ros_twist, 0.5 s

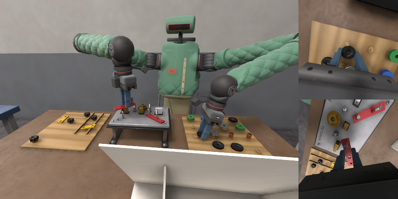R 810 -174 142, 0 -1 -100, 66 75 -1, 21. L 770 142 17, 7 -23 -97, -99 -15 -4, 38. Camera 1300 44 376, -90 -22 -38, -23 97 -1

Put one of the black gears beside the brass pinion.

right_twist: {linear: {x: -0.001, y: 0.001, z: -0.025}, angular: {x: 0.01, y: -0.01, z: 0.01}}
right_gripper: {position: 0.000}
left_twist: {linear: {x: 0.000, y: 0.000, z: 0.000}, angular: {x: 0.00, y: 0.00, z: 0.00}}
left_gripper: {position: 0.028}
